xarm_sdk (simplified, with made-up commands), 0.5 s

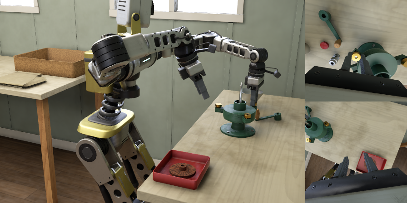R 379 -141 1064, 37 21 -91, 50 -86 0, 46. L 514 276 915, 0 0 -100, -13 -99 0, 25. Base. Camera 637 -1287 1425, -34 88 -32, 93 36 0
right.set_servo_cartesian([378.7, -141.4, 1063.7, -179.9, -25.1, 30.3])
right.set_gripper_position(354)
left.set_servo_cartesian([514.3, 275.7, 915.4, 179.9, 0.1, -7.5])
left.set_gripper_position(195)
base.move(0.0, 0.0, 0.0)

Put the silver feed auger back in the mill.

right.set_servo_cartesian([378.5, -141.5, 1063.4, -179.9, -25.0, 30.3])
left.set_servo_cartesian([514.2, 275.7, 915.4, 179.9, 0.1, -8.4])
left.set_gripper_position(327)
base.move(-0.1, 0.0, 0.0)
